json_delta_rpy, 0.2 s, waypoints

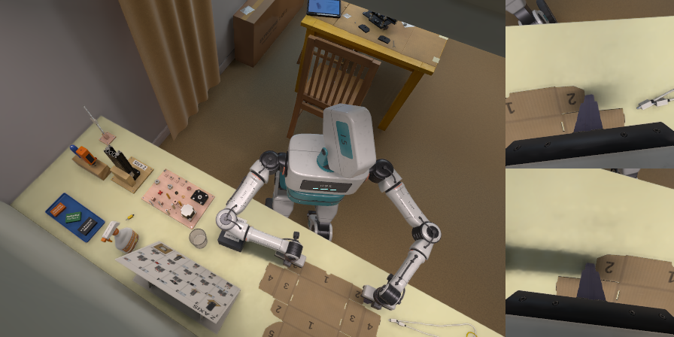R 407 -121 732, 0 -1 -100, 35 94 -1, 0. L 545 250 732, 0 0 -100, 35 94 0, 0. Base. Camera 699 -278 2233, -46 -3 -89, -8 100 1

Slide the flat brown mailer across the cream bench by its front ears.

{"right": {"position": {"x": -7.0, "y": 0.7, "z": -1.0}, "rotation": {"roll": 0.5, "pitch": 0.0, "yaw": 1.0}}, "left": {"position": {"x": -17.8, "y": -5.6, "z": 0.0}, "rotation": {"roll": 0.0, "pitch": 0.0, "yaw": 1.5}}, "base": {"forward": -0.2, "left": 0.1, "turn_left": 0.0}}
